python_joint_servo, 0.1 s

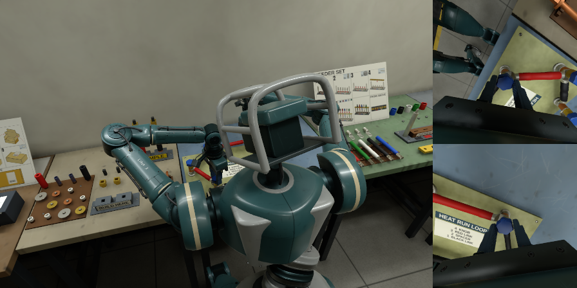R joints 99 25 -93 78 -82 93 18, 532 -117 95, 0 0 -100, 57 -82 0, 34. L joints 118 35 -105 130 109 -77 16, 306 96 96, 0 0 -100, 96 29 0, 34. Torso joints 269. Base. Camera -394 220 822, 77 -15 -62, -23 -97 -6
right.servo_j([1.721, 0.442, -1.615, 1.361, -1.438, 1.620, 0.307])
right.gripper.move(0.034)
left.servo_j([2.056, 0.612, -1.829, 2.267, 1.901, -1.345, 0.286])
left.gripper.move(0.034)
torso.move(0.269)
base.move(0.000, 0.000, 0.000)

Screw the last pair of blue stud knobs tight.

right.servo_j([1.730, 0.444, -1.631, 1.367, -1.436, 1.603, 0.798])
right.gripper.move(0.022)
left.servo_j([2.012, 0.619, -1.788, 2.267, 1.881, -1.388, -0.224])
left.gripper.move(0.022)
torso.move(0.270)
